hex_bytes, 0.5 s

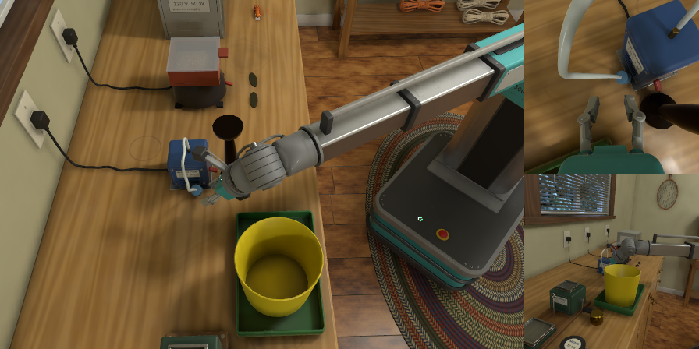R -115 775 478, -60 78 19, 31 0 95, 35. Camera 839, 0 83 56, 100 0 0

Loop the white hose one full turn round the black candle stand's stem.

8167FD7E37FF8088007E8
